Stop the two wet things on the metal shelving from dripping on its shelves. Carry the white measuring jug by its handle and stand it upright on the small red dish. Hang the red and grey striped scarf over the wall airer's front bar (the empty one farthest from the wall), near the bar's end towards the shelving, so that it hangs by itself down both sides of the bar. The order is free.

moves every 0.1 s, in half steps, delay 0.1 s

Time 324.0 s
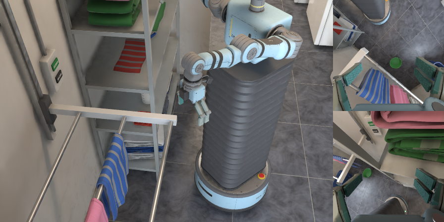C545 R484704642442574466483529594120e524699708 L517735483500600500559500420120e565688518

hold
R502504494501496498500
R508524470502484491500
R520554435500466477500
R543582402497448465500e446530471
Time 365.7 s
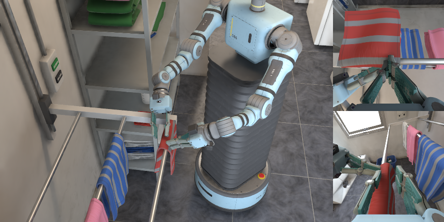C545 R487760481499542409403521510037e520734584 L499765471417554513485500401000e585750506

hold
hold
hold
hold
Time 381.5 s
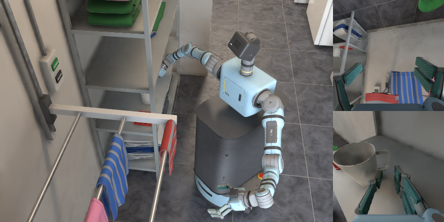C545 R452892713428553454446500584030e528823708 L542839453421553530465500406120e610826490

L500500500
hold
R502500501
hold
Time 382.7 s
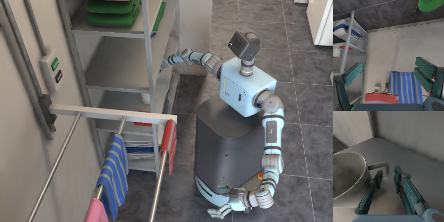C545 R441895706428553455448501585030e524832702 L542839453421553530465500406120e610826490

R481510488500500500487
R490504490
R500502493
hold
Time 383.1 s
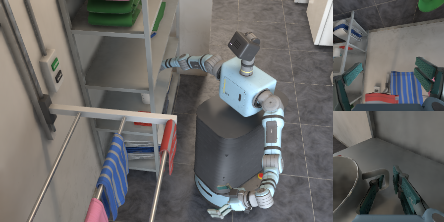C545 R436897703428553455448501585017e519837697 L542839453421553530465500406120e610826490

hold
hold
R501500498501500498483
hold
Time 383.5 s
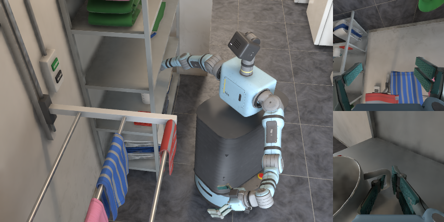C545 R437897703428553455448501585017e520836698 L542839453421553530465500406120e610826490

hold
hold
hold
hold
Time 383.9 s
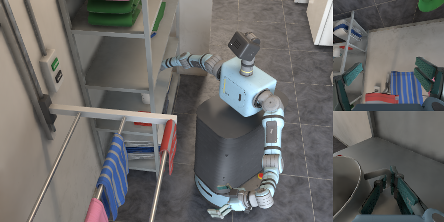C545 R437897703428553456448501585008e521835699 L542839453421553530465500406120e610826490

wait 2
R498486499500500503500
R498472496
R499458484500496500500
R499454469499492502500
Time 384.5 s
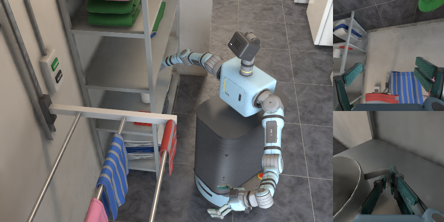C545 R437893702427553456448500585008e522832702 L542839453421553530465500406120e610826490

R495468441500488500500
R492486418498484499500
R491494407498480499500
R489496409499478502500
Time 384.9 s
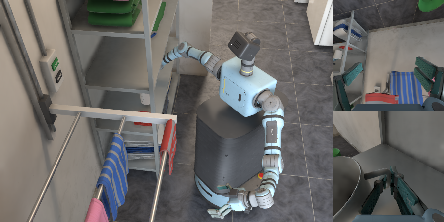C545 R435888688432553449440500580008e520820705 L542839453421553530465500406120e610826490

R489496409499480502500
R491498410498480499500
R491498410498480499500
R490498414500482500500
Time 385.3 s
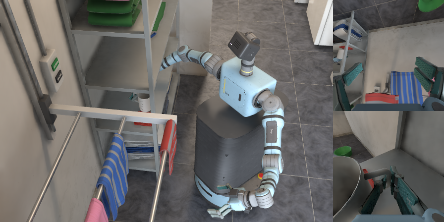C545 R433888668440553440428499570008e519825703 L542839453421553530465500406120e610826490

R490506424500484500500
R493514440498488499500
R495520464498494499500
R498520483
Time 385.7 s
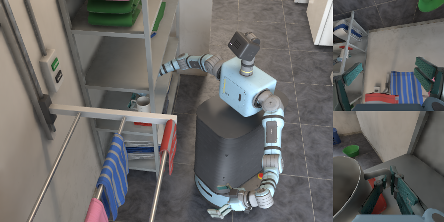C545 R431890653447553433422500562008e517836696 L542839453421553529465500406120e610826490

hold
R501504498
R500500500
hold
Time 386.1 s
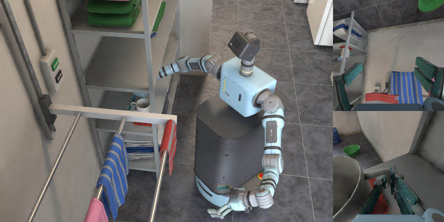C545 R431892652447553433421500562008e517839694 L542839453421553530465500406120e610826490

R500500500
R500504500
R498508499
R497510500
R499510502
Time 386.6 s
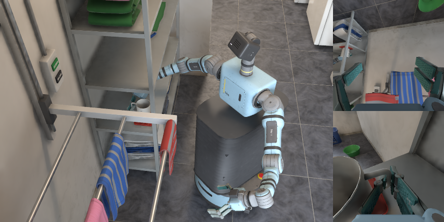C545 R431893651447553433421500562008e517840693 L542839453421553530465500406120e610826490

R500510500
R500508500
R500506500
R500506500
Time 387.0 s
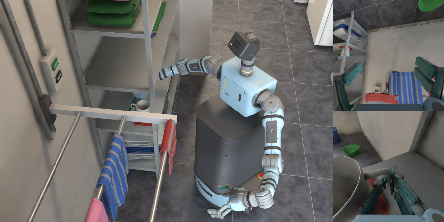C545 R430895651447553433421500562008e516842691 L542839453421553530465500406120e610826490

hold
hold
hold
R500500500500500503513
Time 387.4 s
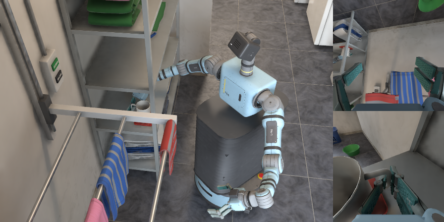C545 R430896651448553433421500562008e516843690 L542839453421553530465500406120e610826490

hold
hold
R500500500500500500500
hold
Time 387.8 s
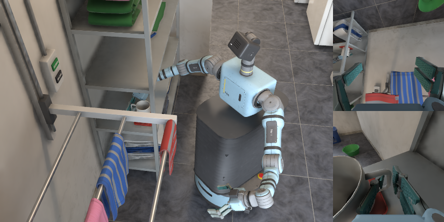C545 R430896651447553433421500562021e516843690 L542839453421553530465500406120e610826490

hold
R499500502500500500507
R495500504
R498498509
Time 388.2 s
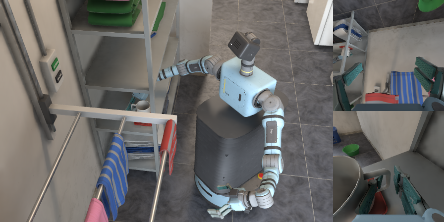C545 R430896652447553433421500562028e516843690 L542839453421553530465500406120e610826490

R509496517
R521492526
R527488533
R529490550
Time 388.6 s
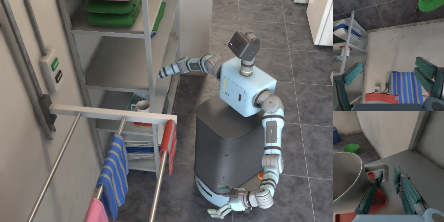C545 R433895656447553434422500562028e517840693 L542839453421553530465500406120e610826490

R528498569
R527504583
R529504588
R524504577
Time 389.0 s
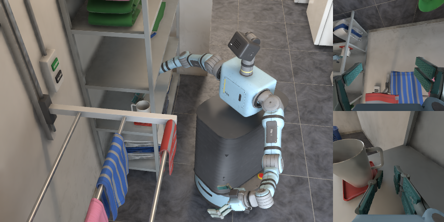C545 R438894670447553433421500562028e520834699 L542839453421553530465500406120e610826490

R518502559
R512502537
R503502515
hold
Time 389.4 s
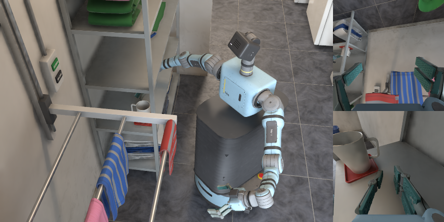C545 R443895683447553433421500562028e520834699 L542839453421553530465500406120e610826490

hold
hold
hold
hold
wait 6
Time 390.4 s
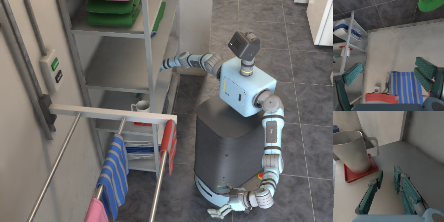C545 R442895683447553433421500562028e520834699 L542839453421553530465500406120e610826490

hold
hold
hold
hold
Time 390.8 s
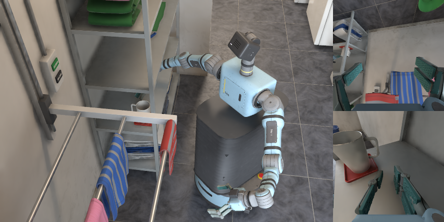C545 R442895683447553433421500562028e520834699 L542839453421553530465500406120e610826490

done
